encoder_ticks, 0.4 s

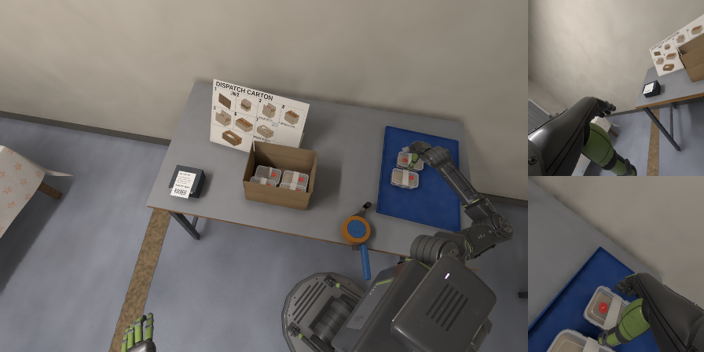R joints 127 128 -121 103 42 -69 49, 226 -687 863, 0 0 -100, 42 -91 0, 83, tips 15 -1 125, 21 96 126, 4 97 125, -12 98 122, -28 98 106. L joints 17 71 22 99 95 -72 -18, 465 442 1124, 38 -18 -91, -82 38 -42, 96, tips 15 13 123, 21 -105 124, 4 -106 125, -13 -107 122, -28 -104 102. Torso joints 401. Base. Camera 292 207 1977, 29 -32 -90, -74 -67 0
3488,3501,676,3216,2524,1263,2608,83,15,-1,125,21,96,126,4,97,125,-12,98,122,-28,98,106,2239,2856,2297,3178,3127,1229,1847,96,15,13,123,21,-105,124,4,-106,125,-13,-107,122,-28,-104,102,401,0,0,2048

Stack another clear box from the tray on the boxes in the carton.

3493,3502,637,3198,2507,1300,2625,53,15,7,124,21,85,126,4,83,125,-12,86,122,-28,88,110,2241,2857,2294,3179,3127,1231,1849,96,15,12,123,21,-105,124,4,-106,125,-13,-107,122,-28,-104,102,400,0,0,2048
